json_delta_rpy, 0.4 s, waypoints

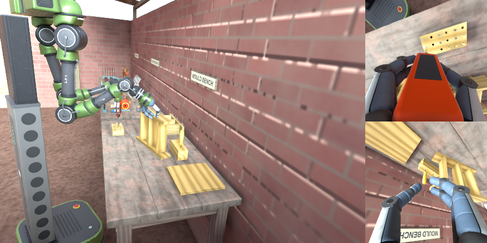R 429 -436 353, 56 7 -83, -34 93 -15, 16, tips 0 -17 145, 12 16 147, -12 16 147. L 530 179 198, 0 -1 -100, 71 71 -1, 35, tips 0 26 144, 12 -26 146, -12 -26 146. Base. Camera -315 -1448 745, 66 69 -31, 74 -67 8

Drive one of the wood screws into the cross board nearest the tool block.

{"right": {"position": {"x": 0.2, "y": -0.2, "z": -0.1}, "thumb": {"thumb_x": 0.0, "thumb_y": -0.2, "thumb_z": 0.1}, "index": {"index_x": 0.0, "index_y": -0.1, "index_z": 0.0}, "middle": {"middle_x": 0.0, "middle_y": 0.3, "middle_z": 0.1}}, "left": {"position": {"x": -0.3, "y": 0.2, "z": -14.8}, "rotation": {"roll": 0.2, "pitch": 0.2, "yaw": 0.0}, "grip": 0.16, "thumb": {"thumb_x": 0.0, "thumb_y": -31.1, "thumb_z": -13.0}, "index": {"index_x": 0.0, "index_y": 26.8, "index_z": -10.8}, "middle": {"middle_x": 0.0, "middle_y": 27.9, "middle_z": -11.0}}}
